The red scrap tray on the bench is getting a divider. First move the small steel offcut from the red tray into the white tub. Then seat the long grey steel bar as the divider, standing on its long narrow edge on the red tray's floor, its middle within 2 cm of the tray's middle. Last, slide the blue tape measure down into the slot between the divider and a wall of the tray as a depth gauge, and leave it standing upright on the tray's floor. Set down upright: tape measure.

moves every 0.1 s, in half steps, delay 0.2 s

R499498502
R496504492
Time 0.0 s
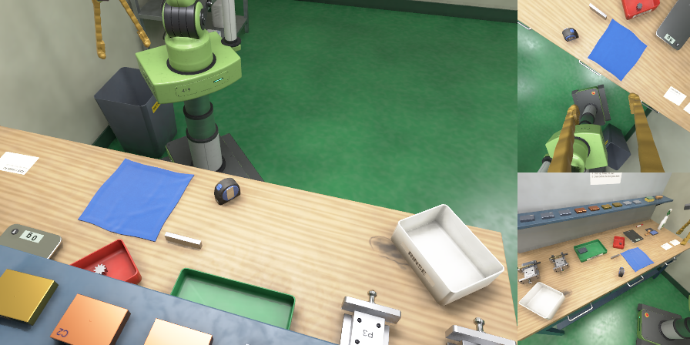C549 R416619455500600500412500452096e429533598

R493512478
R490524458
R489534438
R485544420
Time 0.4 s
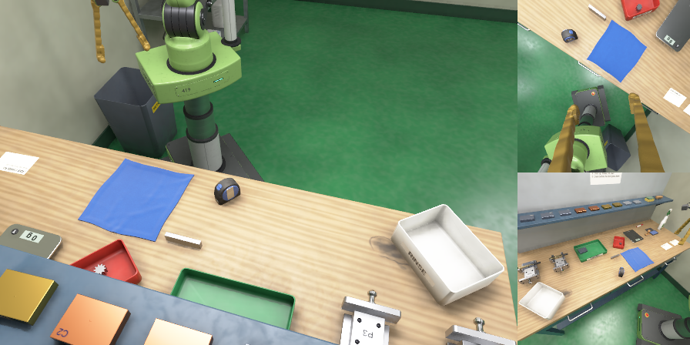C549 R416622451500600500412500452096e428532593

R482552410500500500491
R482554406
R483554404498498499487
R484552405
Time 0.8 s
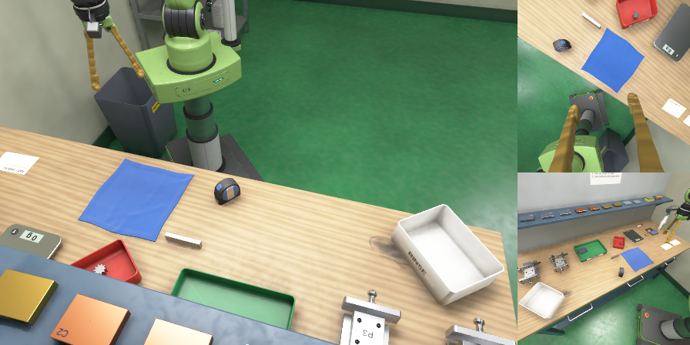C549 R413633432500600501412500452087e426533572

R482552406497500501488
R483554404
R483554404500500500488
R483554404
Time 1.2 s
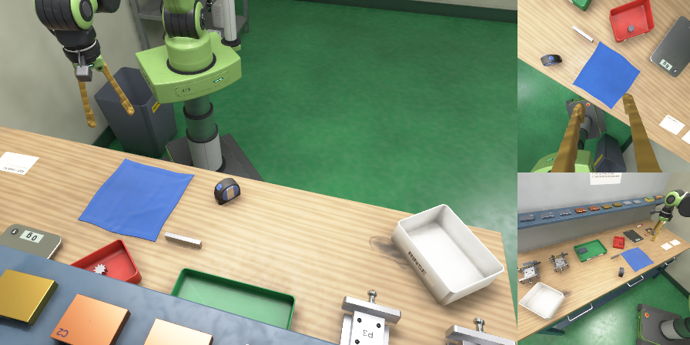C549 R410646409500600500412500452069e423537549

R483554404498498499487
R484554406
R484552406497500501488
R483554404
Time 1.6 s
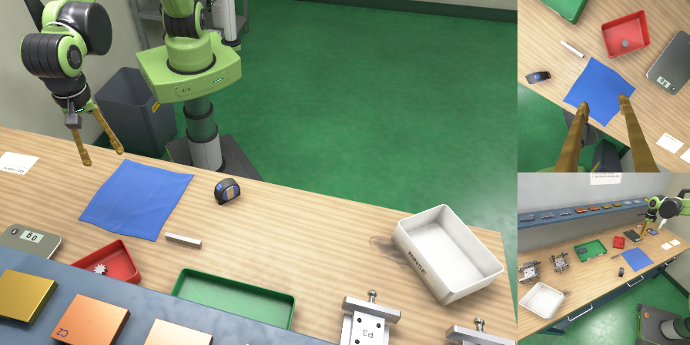C549 R407656392500600501413501451054e420546527

R484554406
R483558408498498499500
R484562411
R485568413
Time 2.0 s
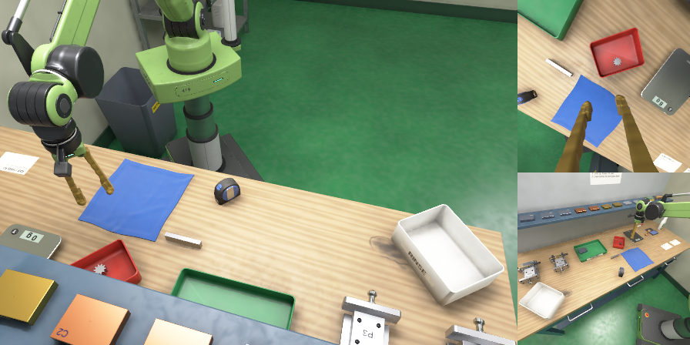C549 R404668371500600501413501451046e417558507

R485574420
R488576434
R490576447
R495564468
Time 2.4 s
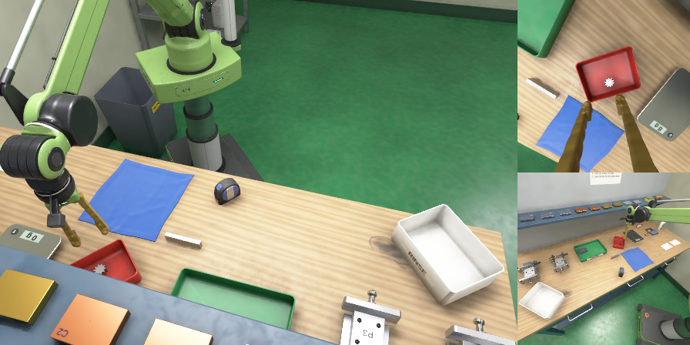C549 R401686353500600501413501451046e415574491

R496550483
R497528497
hold
hold
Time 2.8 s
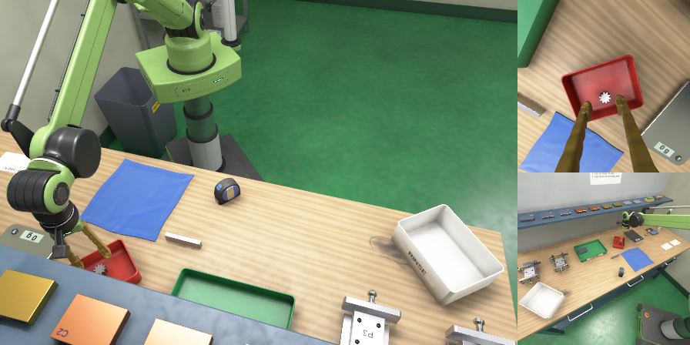C549 R401695350500600500413500451046e414582485

hold
hold
hold
hold
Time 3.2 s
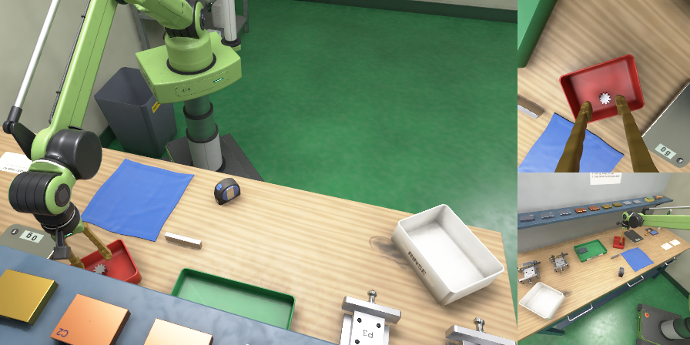C549 R401695350500600500413500451046e414582485

R499496502
hold
hold
R497496501
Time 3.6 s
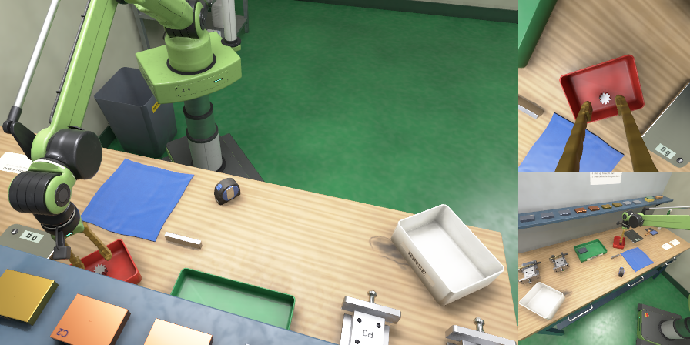C549 R401695350500600500413500451046e414582485

hold
R497500503
R499514502
R499528502
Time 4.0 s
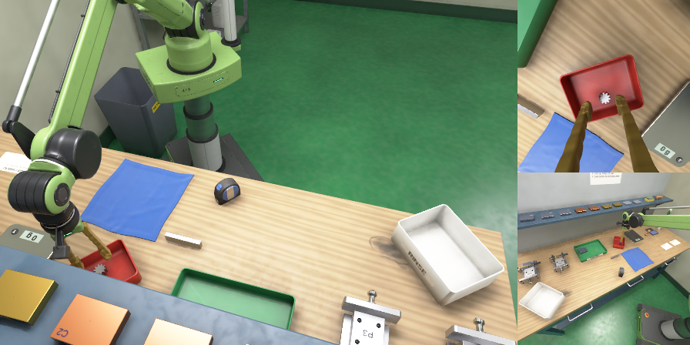C549 R401695350500600500413500451046e414582485

R497540501
R497544501
R497540501
R499528502
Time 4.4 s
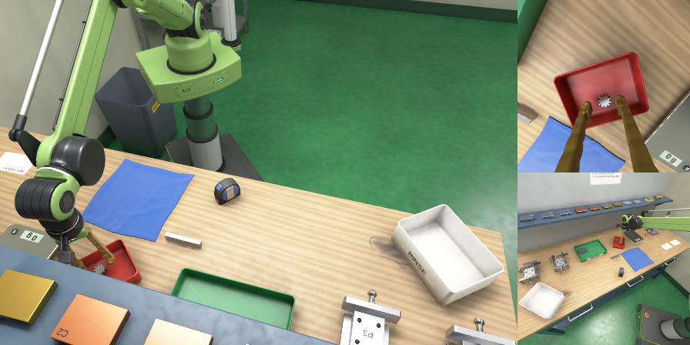C549 R400704350500600500413500451046e414585483

R499512502
hold
R497498501500500500467
hold
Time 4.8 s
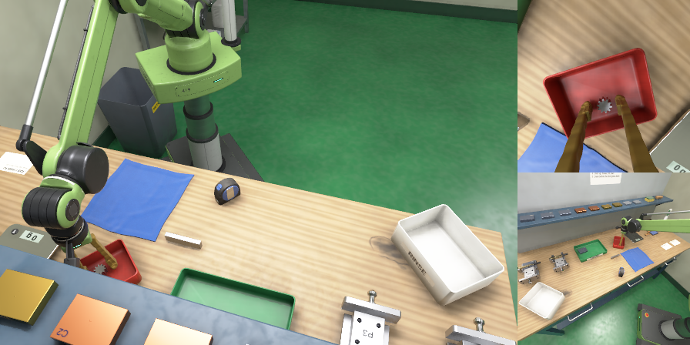C549 R400707350500600500413500451046e414586481

hold
hold
hold
hold
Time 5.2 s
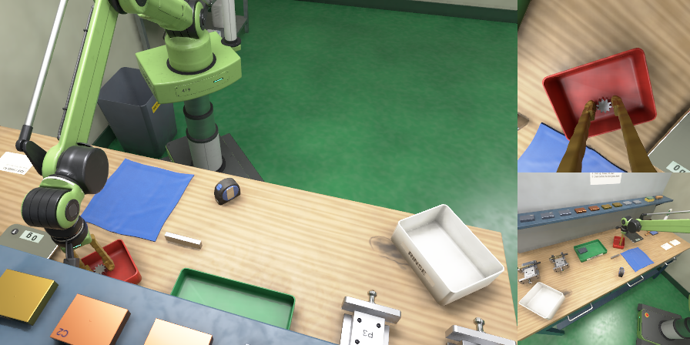C549 R400707350500600500413500451027e414586481

hold
hold
hold
hold
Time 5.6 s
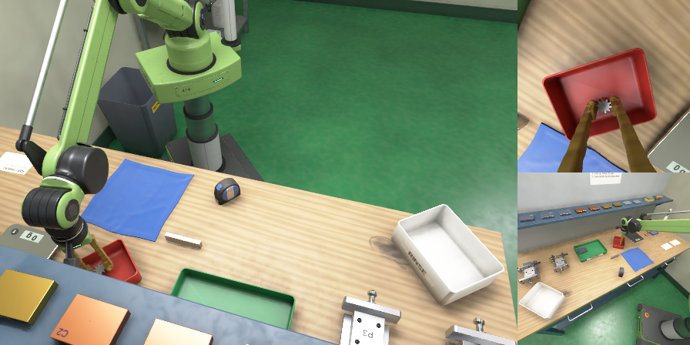C549 R400707350500600500413500451026e414586481

R499480502
R501462503
R507438503
R521426501
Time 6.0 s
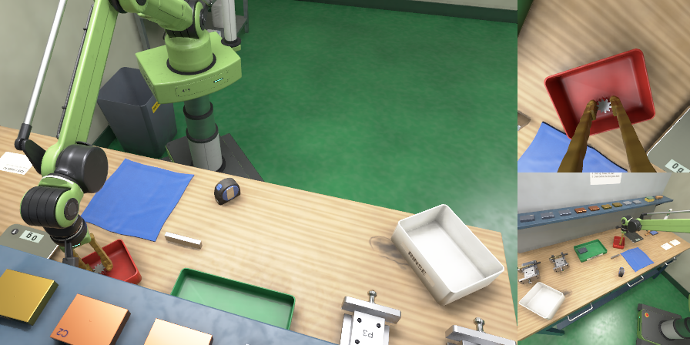C549 R400703350500600500413500451026e414585482

R552426503
R583440506498498499500
R605464505496498499500
R613480506495498496500
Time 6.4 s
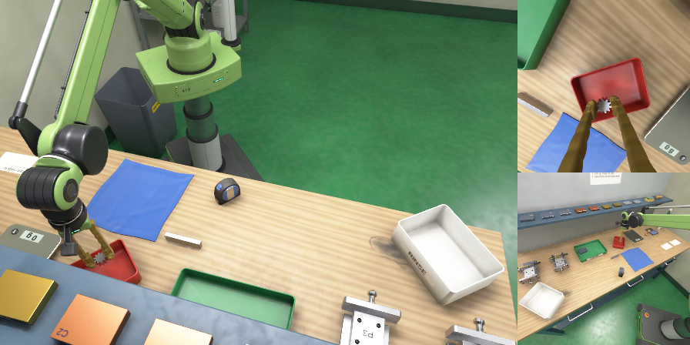C549 R411690350500600500413500450026e419578487

R616490505494498493500
R618492505492498493500
R616492505492498493500
R615492507492496493500
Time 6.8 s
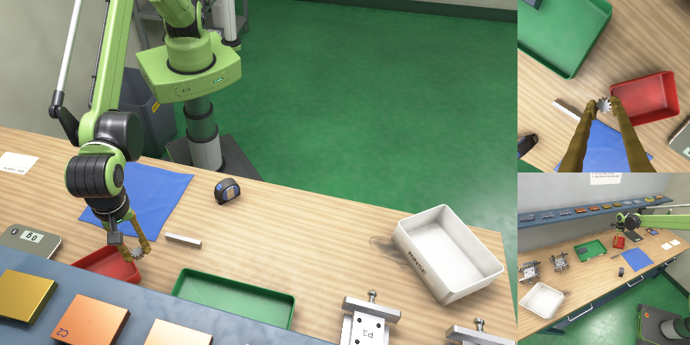C549 R435687351503600496414500449026e428574490

R616492505492496493500
R618492505490496492500
R616490505490496492500
R615490507492498493500
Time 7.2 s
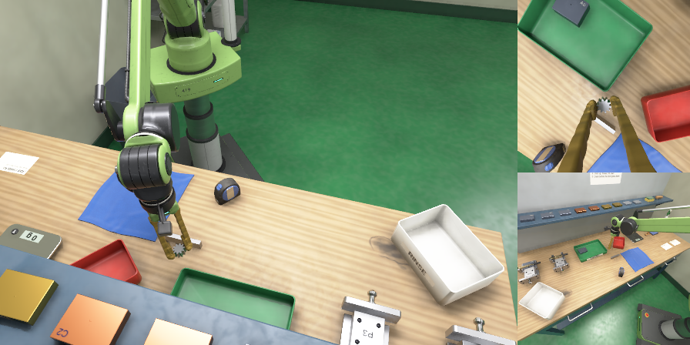C549 R462686353508599489415501447026e437571493

R616492505492498493500
R618494505492496493500
R618492505490496492500
R616492505490498492500
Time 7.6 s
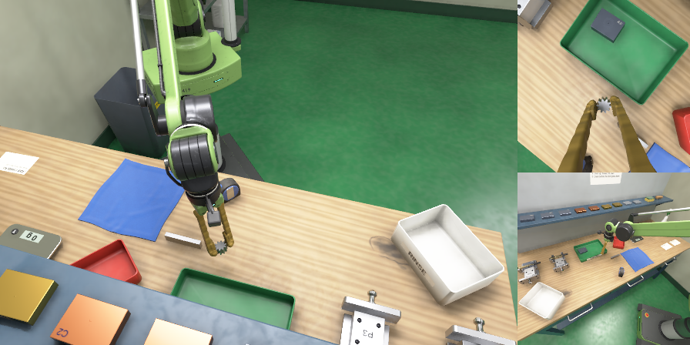C549 R483685354512598485416501445026e445570496

R615492507492498493500
R615492507492496493500
R618490505492496493500
R616490505490496492500
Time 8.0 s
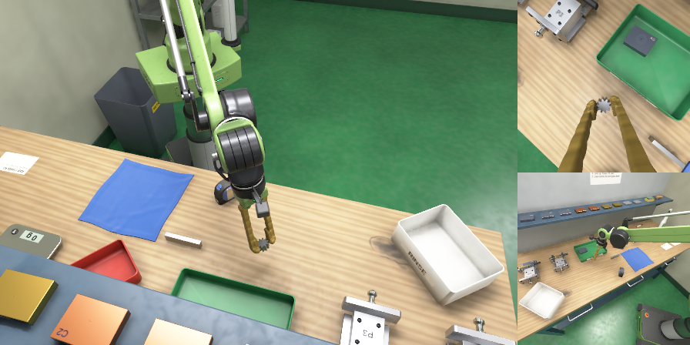C549 R508684355516596479418502443026e454571497

R614492504490498492500
R615492507490498492500
R617490507492498493500
R618490505491496495500
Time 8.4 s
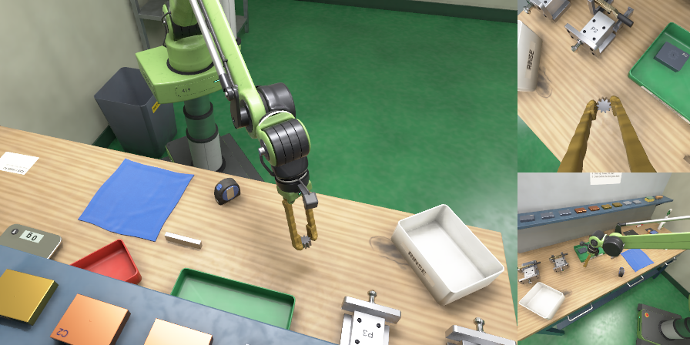C549 R532683356521594474419502442026e463573499

R616492505489496494500
R615492507490498492500
R615492507490498492500
R615490507491496495500
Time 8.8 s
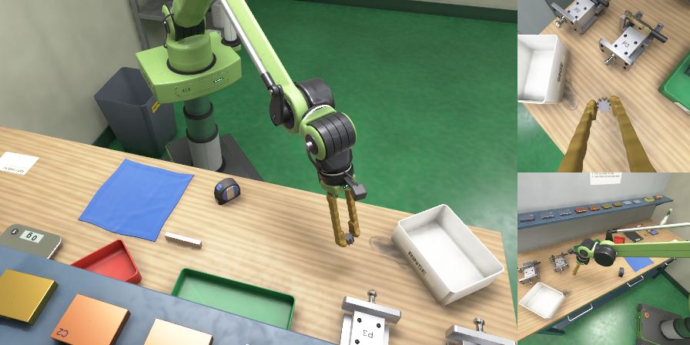C549 R559682357526591468420502440026e473578499

R618490505489496494500
R616492505489498494500
R615492507492498493500
R613494506493498495500
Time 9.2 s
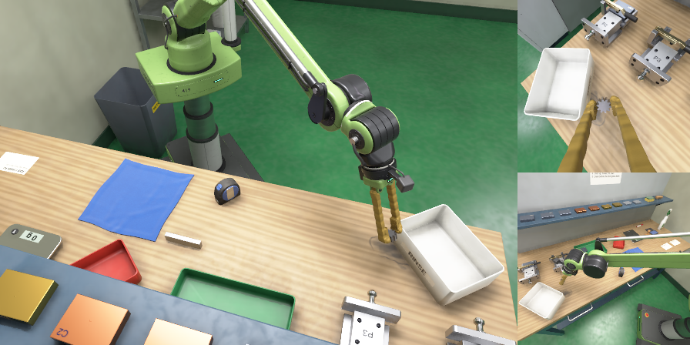C549 R581681358529589464421500439026e483585499

R607496506
R593500507497500497500
R566506506
R541508505
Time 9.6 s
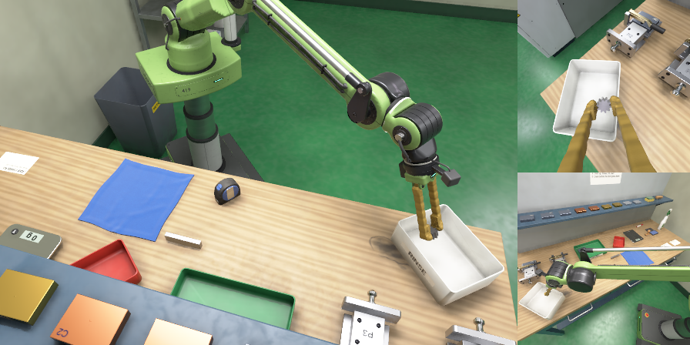C549 R603681359530587462422500438026e494597497

R521504501
hold
hold
hold
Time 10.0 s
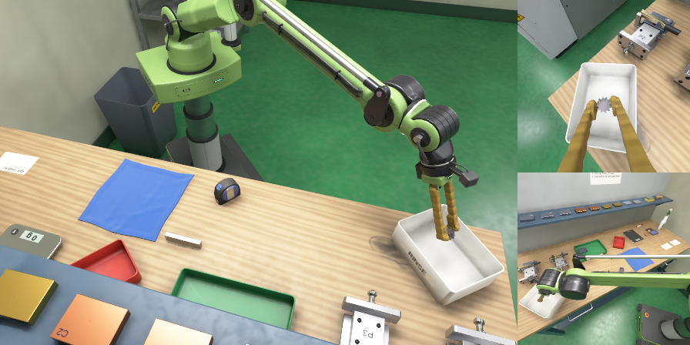C549 R609682360531587461422501438026e497601497

hold
hold
hold
hold
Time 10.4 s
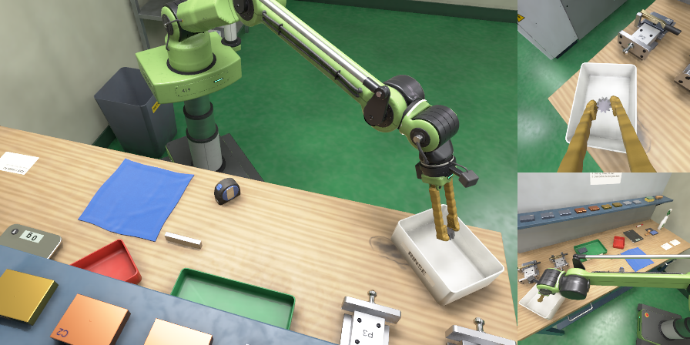C549 R608682360532587461422501438026e497601497

R500496500
hold
hold
R504508491
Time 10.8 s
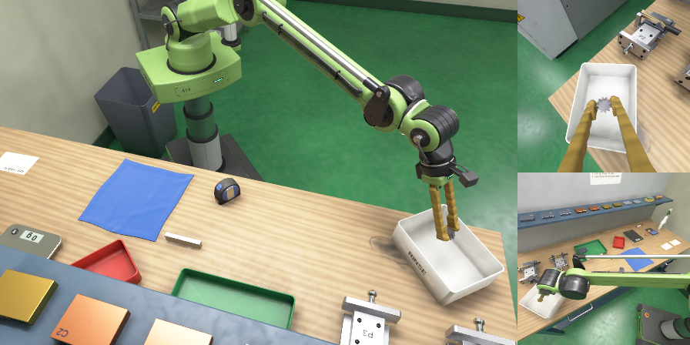C549 R608682359531587461422501438026e497601497

R506520483
R506542483
R504552491
R502562494
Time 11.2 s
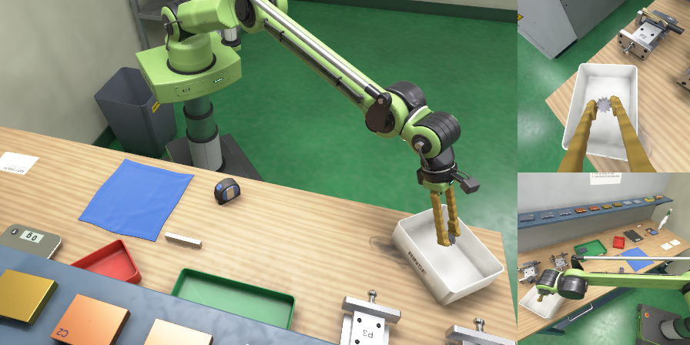C549 R609687357531587462422501438026e499607494

R501566496
R500554500
R502540501
R502528501
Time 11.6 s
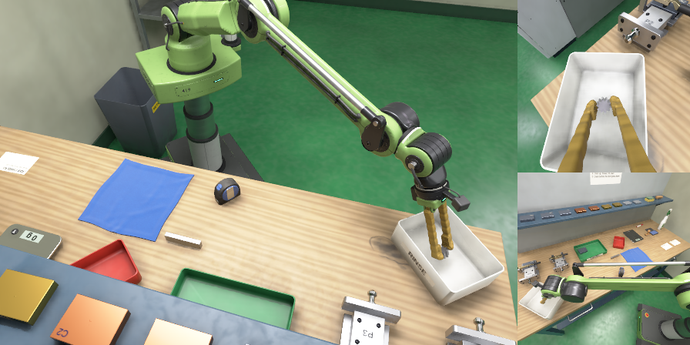C549 R610700356532586461422501438026e500612493

R500518500
R499504502
hold
hold
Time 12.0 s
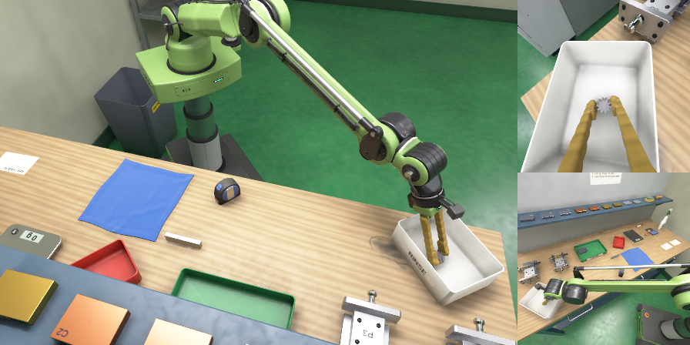C549 R610705356532587461422501438026e500615492

R500498500500500500514
hold
hold
hold
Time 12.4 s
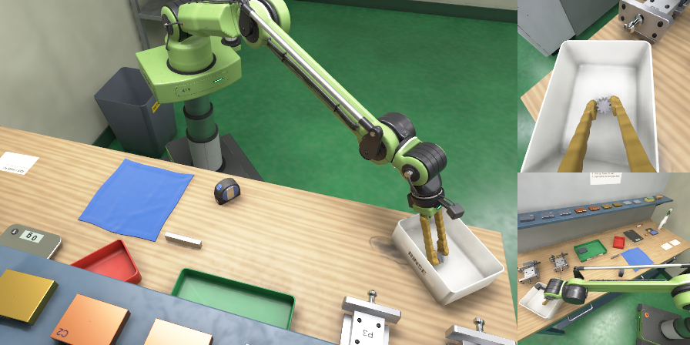C549 R610705356531587461422501438029e501615492

hold
hold
hold
hold
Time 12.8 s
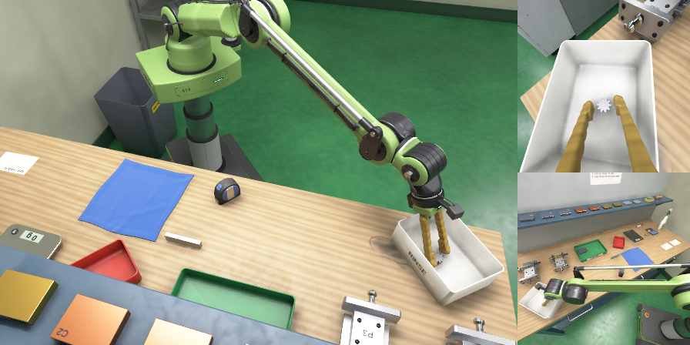C549 R610705356531587461422501438040e500615492

R499480502
R496458505
R494430511
R489412511
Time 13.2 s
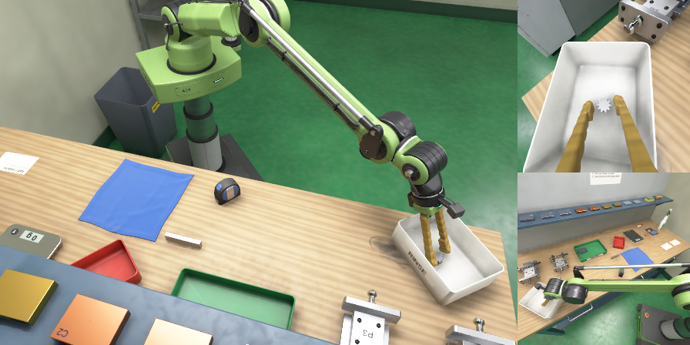C549 R609702357531587461422501438040e500612493

R478400513500498500500
R460400515499496502500
R430430515500496504500
R403466513504494508500
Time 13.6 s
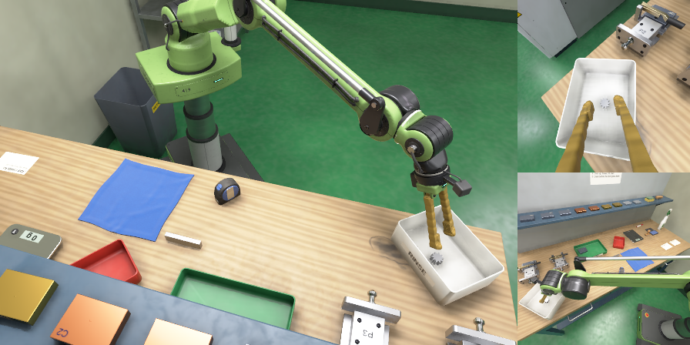C549 R605683359531587462422500437040e495599497

R386492509505490510500
R383500510506488513497
R383506510506488513500
R383508510508486514500
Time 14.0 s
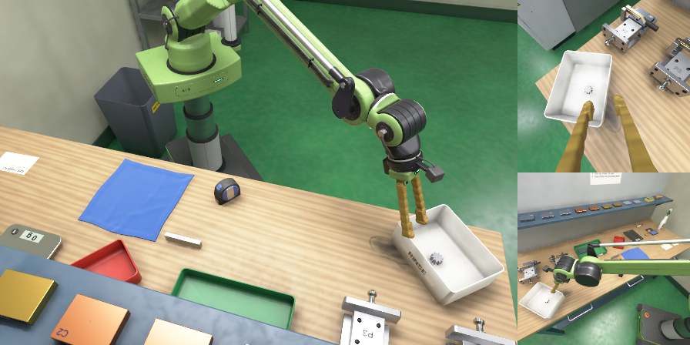C549 R580680362527590466427496431040e484584500

R383508510508486514500
R383508510508486514500
R381508509508488514500
R379506510508488514500
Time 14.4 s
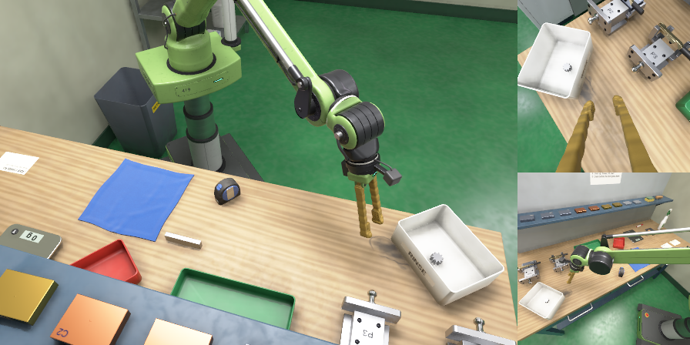C549 R559682363523593472434494425037e474576501

R381506511508486514500
R383506510508486512500
R383506510508486512500
R381508509508486512497
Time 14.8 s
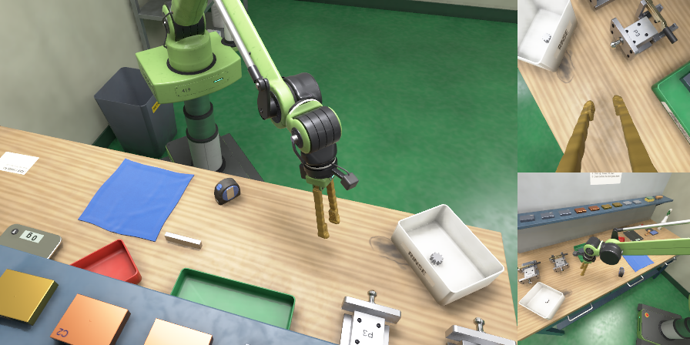C549 R534683365518596478442493419037e465570502

R381508511508486512500
R381506511510486512500
R383504512510486512500
R383506510508486512500
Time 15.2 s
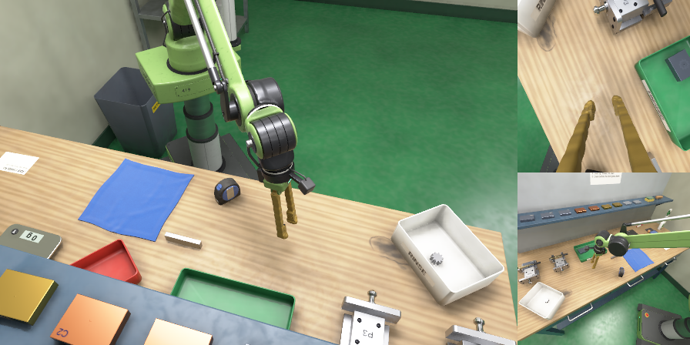C549 R510685366513598486451493413034e456567502

R383508510508486512500
R383506512509486510500
R383506512509486510500
R381506511509486510500
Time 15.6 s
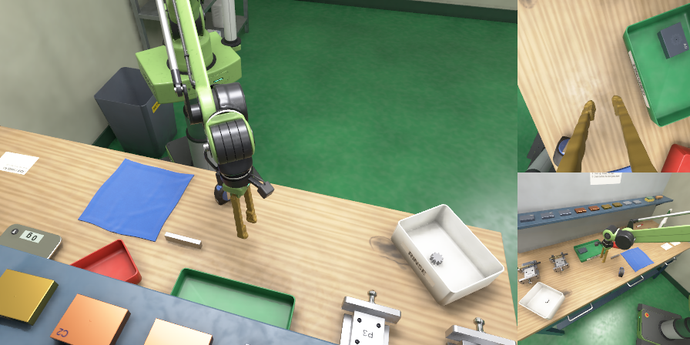C549 R486687368507599492461496408034e448565501

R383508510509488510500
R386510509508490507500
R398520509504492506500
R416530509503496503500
